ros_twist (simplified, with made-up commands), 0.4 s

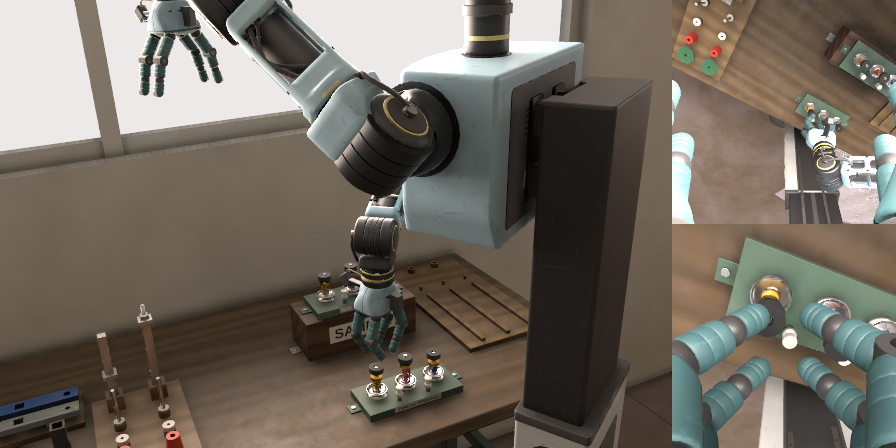R 243 5 121, 0 0 -100, -16 -99 0, 16, tips 18 -16 131, 19 17 131, -19 16 131, -19 -16 131. L 559 116 606, 0 0 -100, 0 -100 0, 112, tips 19 66 131, 19 -66 131, -19 -66 131, -19 66 131. Base. Camera -323 847 777, 57 -73 -37, -80 -59 -5

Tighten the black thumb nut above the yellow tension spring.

right_twist: {linear: {x: 0.003, y: 0.016, z: -0.022}, angular: {x: -0.01, y: 0.00, z: 0.08}}
right_gripper: {position: 0.016}
right_thumb: {thumb_x: 0.000, thumb_y: 0.000, thumb_z: 0.000}
right_index: {index_x: 0.000, index_y: 0.000, index_z: 0.000}
right_middle: {middle_x: 0.000, middle_y: 0.000, middle_z: 0.000}
right_ring: {ring_x: 0.000, ring_y: 0.000, ring_z: 0.000}
left_twist: {linear: {x: 0.000, y: 0.000, z: 0.000}, angular: {x: 0.00, y: 0.00, z: 0.00}}
left_gripper: {position: 0.112}
left_thumb: {thumb_x: 0.000, thumb_y: 0.000, thumb_z: 0.000}
left_index: {index_x: 0.000, index_y: 0.000, index_z: 0.000}
left_middle: {middle_x: 0.000, middle_y: 0.000, middle_z: 0.000}
left_ring: {ring_x: 0.000, ring_y: 0.000, ring_z: 0.000}
cmd_vel: {linear: {x: 0.000, y: 0.000}, angular: {z: 0.000}}
